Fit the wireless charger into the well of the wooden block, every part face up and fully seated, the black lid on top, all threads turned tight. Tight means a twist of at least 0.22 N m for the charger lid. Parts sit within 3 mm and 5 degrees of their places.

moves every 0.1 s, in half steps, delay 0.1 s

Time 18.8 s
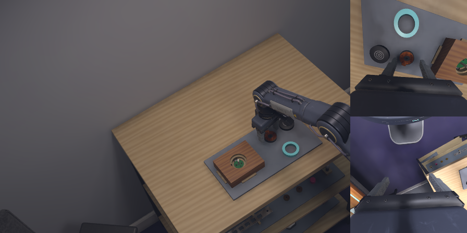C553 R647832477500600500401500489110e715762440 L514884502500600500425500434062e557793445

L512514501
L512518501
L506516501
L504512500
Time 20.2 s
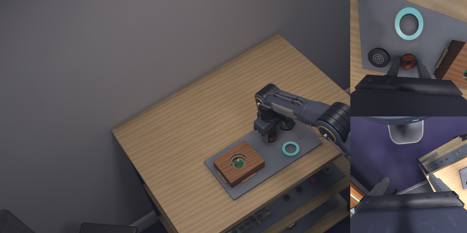C553 R647832477500600500401500489110e715762440 L515889502500600500425500434045e557795446

hold
L502498498500500500492
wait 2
L502494498
L502486498500496500500
L500470496500486500500
L495456493500470500500
L486444483500450500500
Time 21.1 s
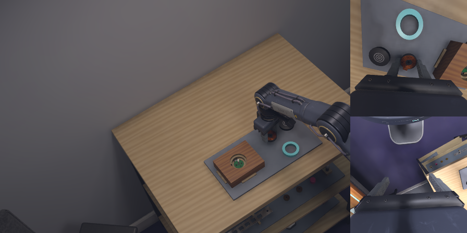C553 R647832478500600500401500489110e715762440 L515886502500600500427500431045e558794445

L475442475500436502500
L461450462500422500500
L455466455500416500500
L450482451500412500500
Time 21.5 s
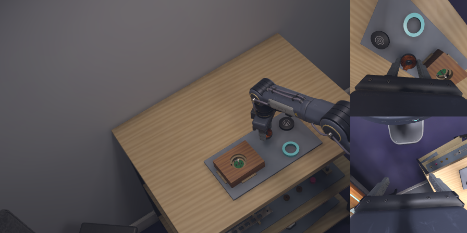C553 R647832477500600500401500489110e715762440 L510876497500600500463500407045e559789443

L450490453500412500500
L448494450500410502500
L448498450500414502500
L446498448500418502500
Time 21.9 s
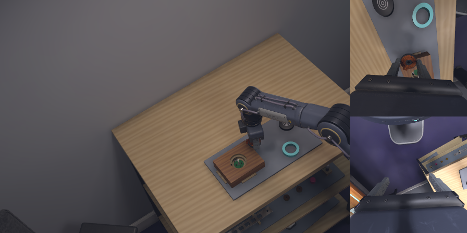C553 R647832478500600500401500489110e715762440 L499874488500600500525500403045e557790441

L446500448502424500500
L455504455502442500500
L464506464500458500500
L482508480500478502500
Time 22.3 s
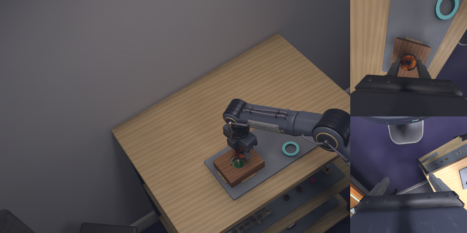C553 R647832477500600500401500489110e715762440 L488874478500600500570500429045e553793439

L493508491500490502500
L502504498
hold
hold
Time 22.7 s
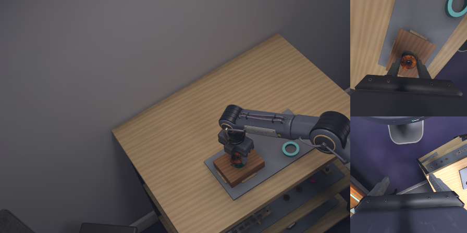C553 R647832478500600500401500489110e715762440 L485876475500600500578500437045e551794439

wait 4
L502498498
L502500498500502500500
L502506498
L502510498
hold
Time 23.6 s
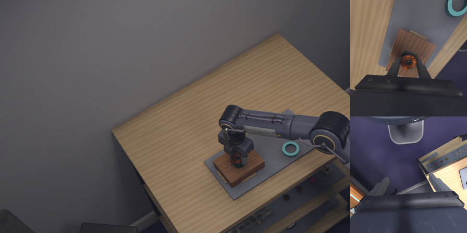C553 R647832477500600500401500489110e715762440 L485877475500600500577500436045e551794439

hold
hold
L502502498
L502508498
L502508498
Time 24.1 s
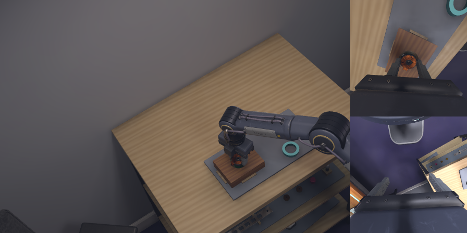C553 R647832477500600500401500489110e715762440 L485878475500600500577500436045e551795439

L502504500500500500510
hold
hold
hold
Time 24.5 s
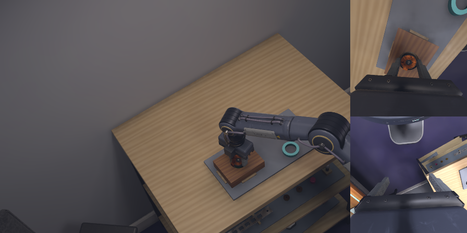C553 R647832478500600500401500489110e715762440 L485880475500600500577500436045e550796439

hold
hold
L502494498500500500519
L502488498
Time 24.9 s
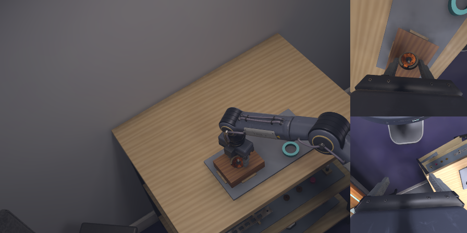C553 R647832477500600500401500489110e715762440 L485880475500600500577500436062e550796439

L502482498
L506480499
L525484503500498500500
L547490509500494500500
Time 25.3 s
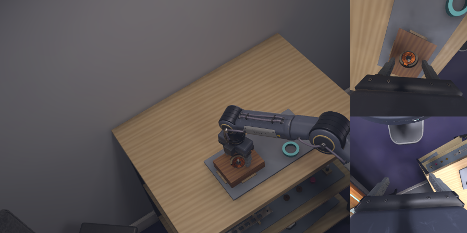C553 R647832477500600500401500489110e715762440 L486877475500600500577500436074e551795439

L578492517500488500500
L603492524500484500500
L618494529500480500500
L624498530500476500500
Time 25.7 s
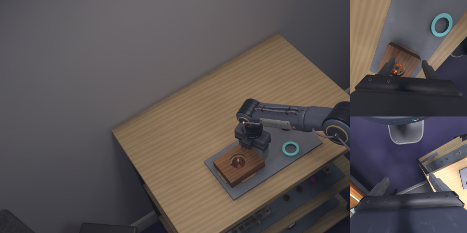C553 R647832478500600500401500489110e715762440 L502876480500600500582500443074e560786439

L622504528500476500500
L612512526500480500500
L587526518500486500500
L562534513500490500500
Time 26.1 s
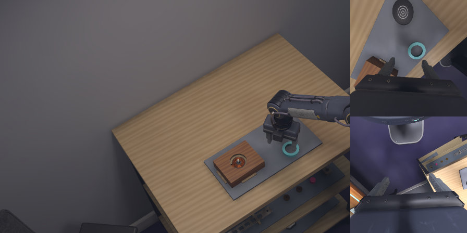C553 R647832477500600500401500489110e715762440 L526878486500600500590500457074e573777440

L531528505
L512516501
hold
hold
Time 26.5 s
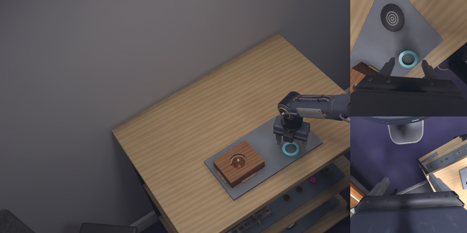C553 R647832478500600500401500489110e715762440 L531883487499600500591500460074e576777442

hold
L502504500
L502512502
L502518502
L502516500
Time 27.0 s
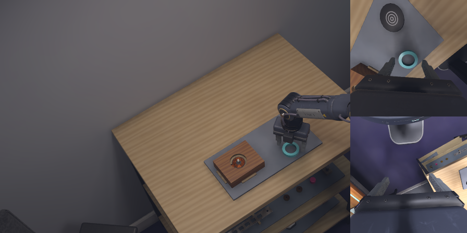C553 R647832477500600500401500489110e715762440 L532885487500600500591500459074e575778443

L502512498
L502506498
hold
hold
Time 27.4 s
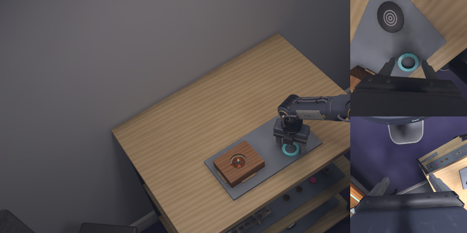C553 R647832478500600500401500489110e715762440 L532887487500600500591500459074e575779444

L502498498500500500477
hold
hold
hold
hold
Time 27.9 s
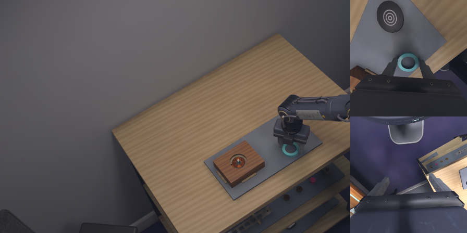C553 R647832477500600500401500489110e715762440 L532888487500600500591500459057e575779444

hold
L502500498500500500492
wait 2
L502494498
L500486498500498500500
L492462497500496500500
L479442494500494500500
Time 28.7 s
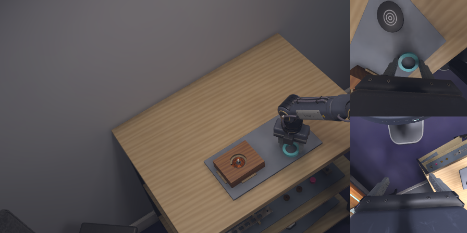C553 R647832478500600500401500489110e715762440 L531887487500600500592500460056e575779444

L448434486500490500500
L415442475500484500500
L386464469500480500500
L376484468500478500500
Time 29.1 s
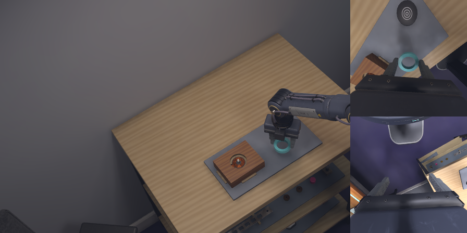C553 R647832477500600500401500489110e715762440 L521875485500600500594500467056e573777440

L376498468500480500500
L382502469500482502500
L402506473502486502500
L425508478502492502500
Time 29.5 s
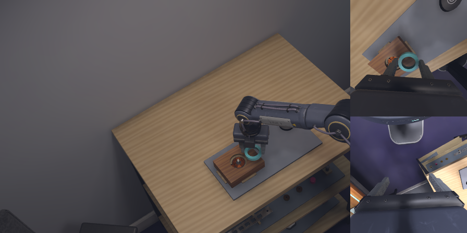C553 R647832478500600500401500489110e715762440 L496874478500600499598500481056e559788442

L460510486500496502500
L485510496
hold
L502500498
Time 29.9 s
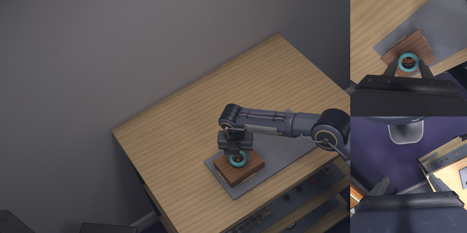C553 R647832477500600500401500489110e715762440 L485876476500600500599500485056e553795442

hold
hold
hold
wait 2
L504504500
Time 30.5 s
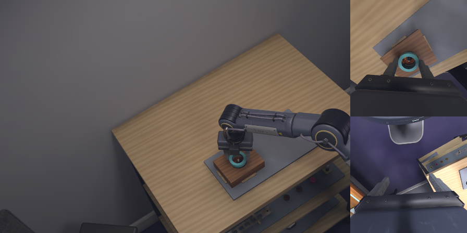C553 R647832477500600500401500489110e715762440 L485876476500600500599500485056e553796442

L504508500
L504508500500494500500
L502504500500486500500
L502502498500476500500
